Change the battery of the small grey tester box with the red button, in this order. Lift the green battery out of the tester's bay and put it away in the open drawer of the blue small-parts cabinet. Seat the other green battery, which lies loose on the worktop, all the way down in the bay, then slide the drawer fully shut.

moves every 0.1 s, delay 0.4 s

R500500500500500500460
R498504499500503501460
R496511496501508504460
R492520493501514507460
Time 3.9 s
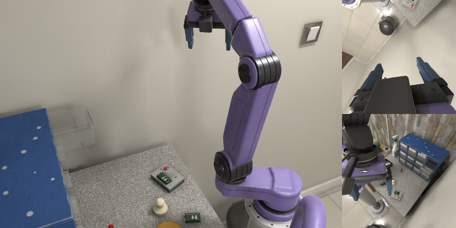C538 R528609465514595529403508524094e544586394

R488528490501521510500
R485536487502527512500
R482543485501532514500
R481547484500535515500
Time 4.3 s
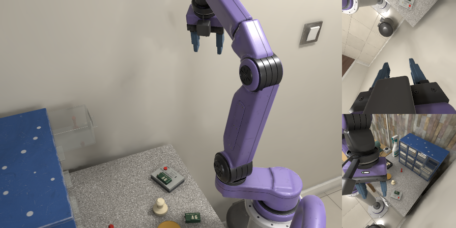C538 R526614463512595528406502535054e545587391

R481547483500536515500
R481547483499536515500
R481547484498536515500
R481547484497536514500
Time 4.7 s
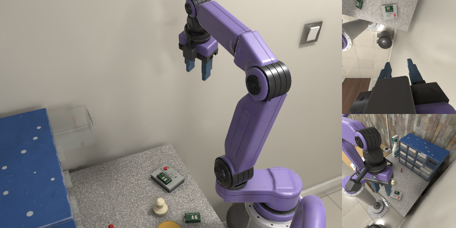C538 R518633457505597525434484574046e547587384

R480547483496536514500
R481546483496537514500
R481546483495537514500
R481546484494535513500
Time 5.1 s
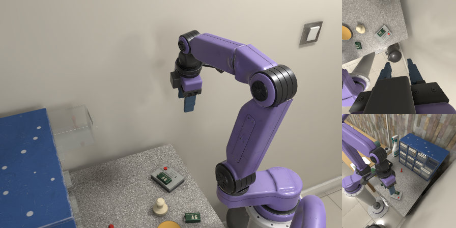C538 R509657448496598522494478597046e548587381

R482546485494533512500
R486545488495527510500
R490543492496519507500
R494539496498511504500e475507521
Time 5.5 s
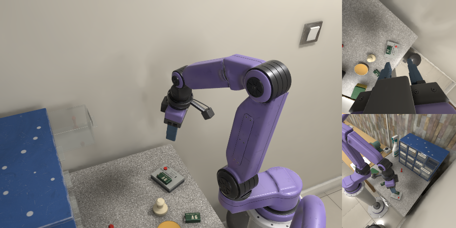C538 R500678441487597518550490586046e544586385

R497533498499505502500e478510518
R499523500e486508515
R500513500
R500506500
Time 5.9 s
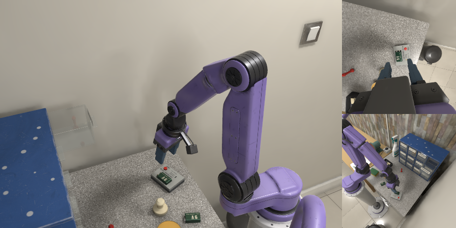C538 R497695438484597517570499571046e534588395

R500502500
hold
R500500500
hold
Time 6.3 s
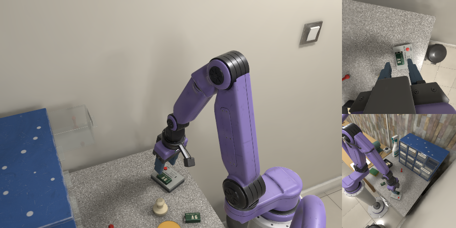C538 R496702438483597517571500570046e529590399

hold
R500508501
R500517501
R500521501
R499521502
R499518502
R499513501
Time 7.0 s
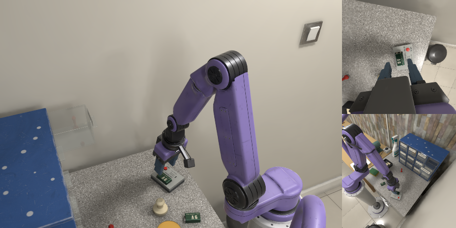C538 R496706438483597517571500570046e527591403

R499509500
R500507501
R500504501
hold
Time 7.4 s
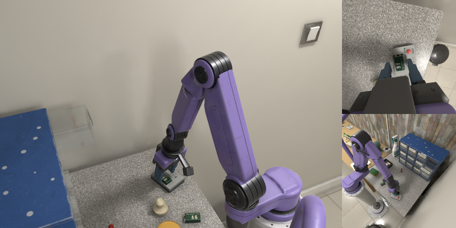C538 R496714439483597517571500571046e522596408

hold
R500499500500500500460
R500500500500500500460
R500500500500500500460
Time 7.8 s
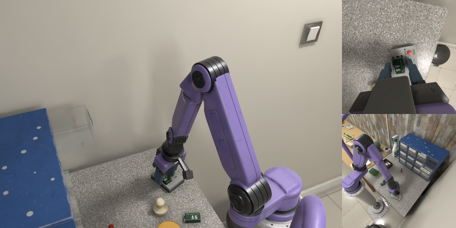C538 R496716439483597517571500571046e522598409

R500500500500501500472
hold
hold
hold
hold
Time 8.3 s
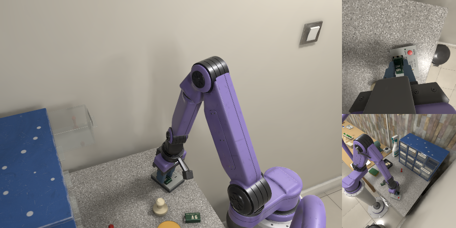C538 R496715439483597517571500570025e522598409

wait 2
R500495500
R500491500
R500487500
R500484500e509491489
R499480500e513491483
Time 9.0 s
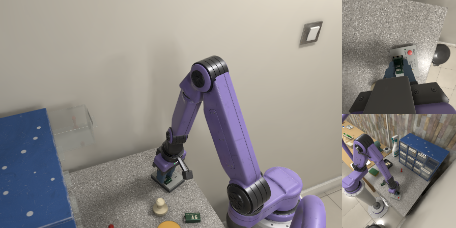C538 R496715439483597517571500570025e522597409

R500479500
R500486500
R500496500
hold
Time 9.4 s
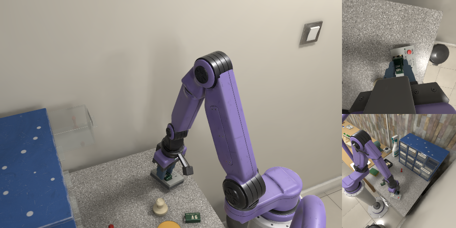C538 R496708439483597517571500570025e526593404

hold
R499488500500499501500
R497474500500498502500
R491463501500495502500
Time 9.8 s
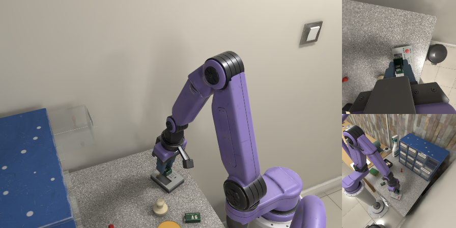C538 R496704439483597517571500570025e528591402

R485456500500490501500
R479457501501486500500
R474461501502483500500
R472464501502482500500
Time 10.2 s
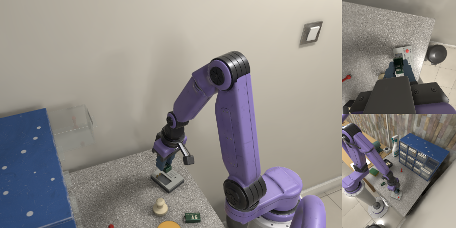C538 R495696439481597517570501572025e533588395

R472465501502482500500
R472465501502482500500
R472465501502482500500
R472465501503482500500
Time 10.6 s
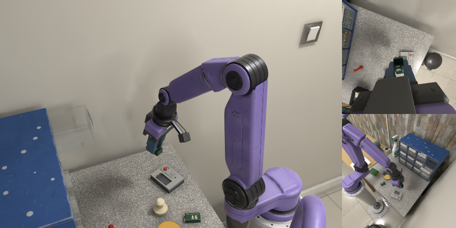C538 R485678439477596514552500586025e537587389

R472465501503482501500
R472465501503482501500
R472466501503482501500
R469469500502482500500
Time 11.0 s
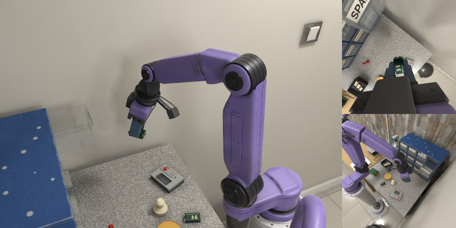C538 R471660439474596510523496597025e535587391

R466473499501482500500
R460481496500483499500
R454490494498483497500e457518522
R452500493496484496500
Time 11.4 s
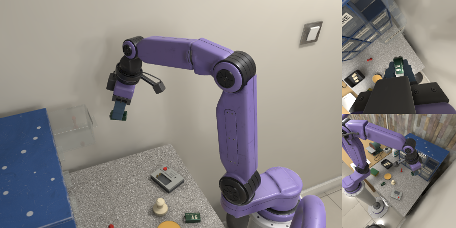C538 R460646440471596507498492600025e529588396

R454509492495486497500
R468523494496490499500
R484535497498495500500
R494539500
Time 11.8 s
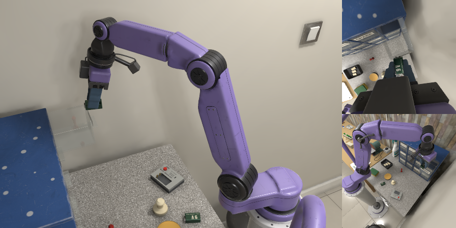C538 R441640437475597498471495596025e510595406

R498538500500500500500
R500532500
R501525501
R501517500
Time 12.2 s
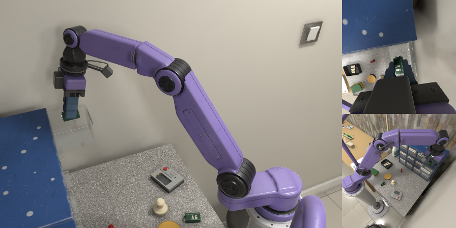C538 R429654435478597490459500591025e502601410

R500510500500500500511
R500505500
hold
hold
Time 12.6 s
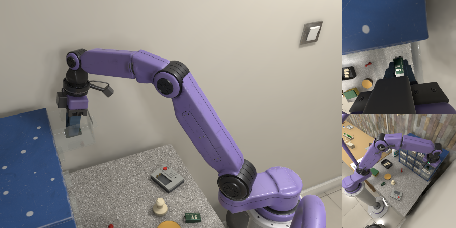C538 R429665435478597490459500591025e501602410

hold
hold
hold
hold
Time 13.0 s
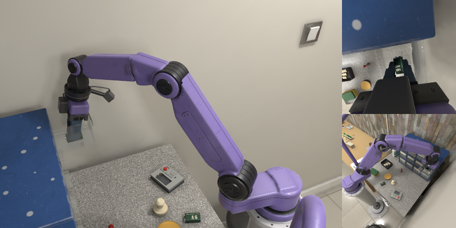C538 R429667435478597490459500591036e501602410

R500488500
R500474500
R500462500
R502455500501501500500
R514458499503502502500
R528468497505503504500e531481480
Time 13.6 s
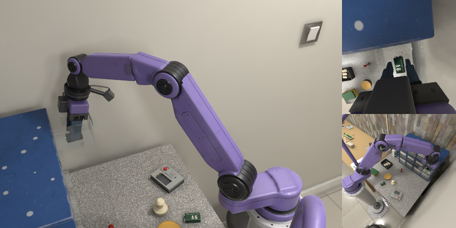C538 R429661435478597490459500591036e502601410

R539485495506505504500
R543498494506506504500
R529502496504504503500
R510501498e513494497
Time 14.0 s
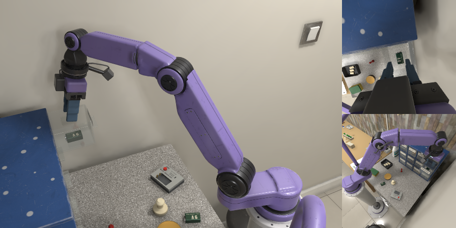C538 R436643435475597495462495592036e509596406

Re504496507
hold
Re503498508
Re504497511
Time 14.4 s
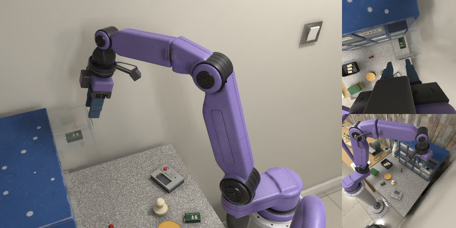C538 R448643433470595503468487594036e523589397

Re504498510
Re504499509
Re504499509
Re504499510
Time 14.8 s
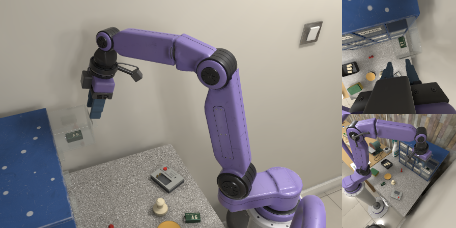C538 R448643433471596503468488594036e525588401

Re504499510
Re504499510
Re504500510
Re503500511
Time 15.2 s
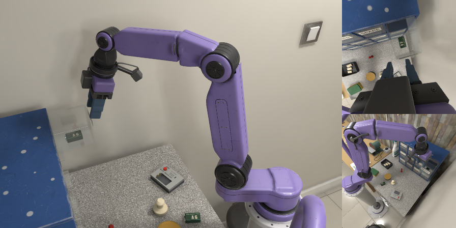C538 R448643433471596503468488594036e527588405

Re503500511
Re503500511
Re503500511
Re503500511
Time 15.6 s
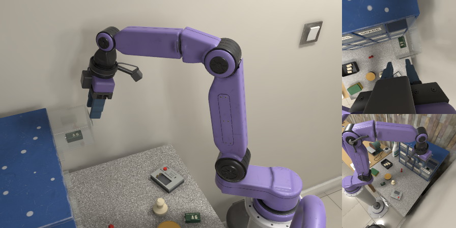C538 R448643433471596503468488594036e529587410

Re502501511
Re502501510
Re502501510
Re502501510
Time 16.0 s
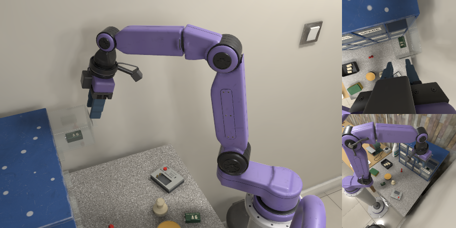C538 R448643433471596503468488594036e530587414

Re502501510
Re502502510
hold
Re501502509
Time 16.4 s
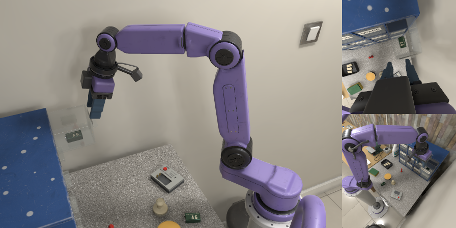C538 R448643433471596503468488594036e531588419

hold
Re501503509
R500500500
Re501504508
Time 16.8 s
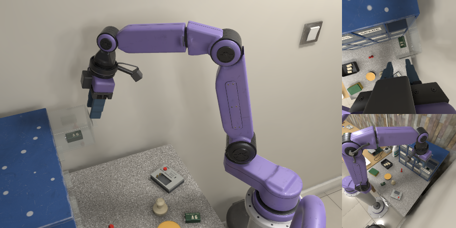C538 R448643433471596502468488594036e532588423

R500500499500500500510
R514508495500501499500e513499504
R532518488500503499500
R541525485500504498500
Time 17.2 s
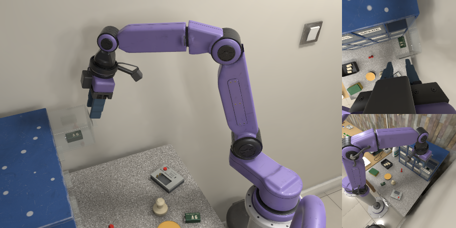C538 R448643433471596503468488594036e532590426

R542528483499504496500
R542530482498504495500
R541530482498504495500
R540530482498504494500
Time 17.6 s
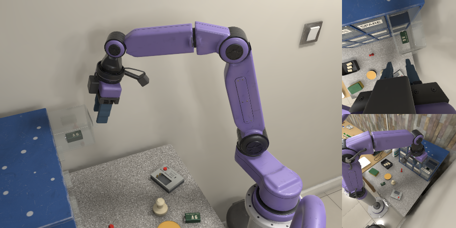C538 R457648429472596504471488595046e542588427

R541531482498504494500
R541531482498504495500
R540530482498504495500
R540530482498504495500
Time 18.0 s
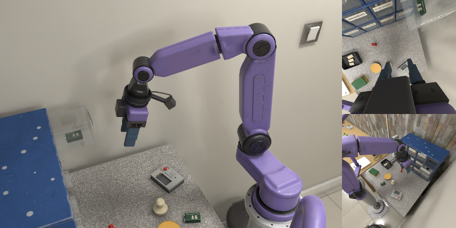C538 R478663421480598503477492597046e553586426

R541530482498504495500
R541530482498504495500
R540530482499504495500
R534533484499504496500
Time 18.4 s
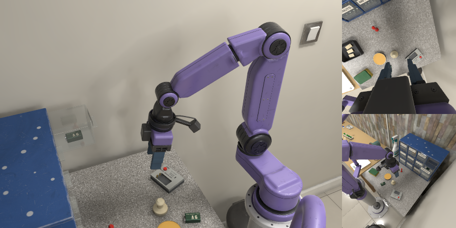C538 R494676414486599502482496598046e559586427

R527537487498504498500
R518535492499504500500
R509530496499503501500
R503521498499501502500
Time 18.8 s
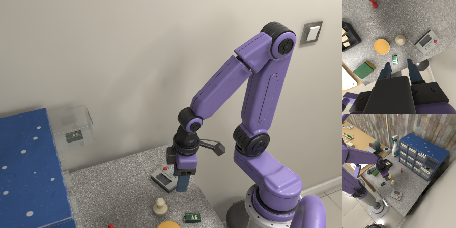C538 R512689406493600501488498599046e559586426

R500512499
R499506500
R500502500500501500500
R500500500
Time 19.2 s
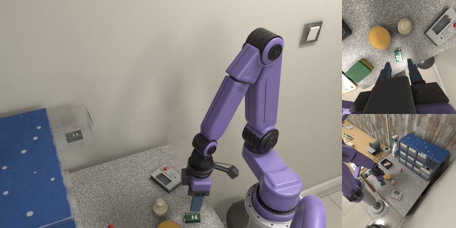C538 R518704403493600500493500600046e550588420

hold
hold
R499512500
R499523500
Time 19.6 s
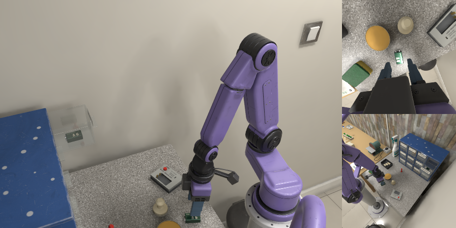C538 R518706403492600500494500600046e549589419

R500523500
R499519500
R499515500
R500511500
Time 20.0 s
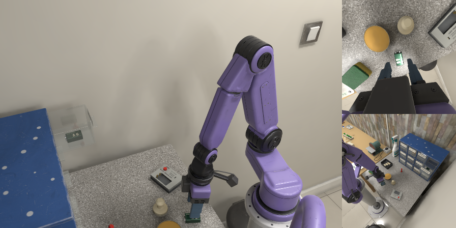C538 R518712403492600500493500600046e543592415

hold
R500501500
hold
R500500500500500500460
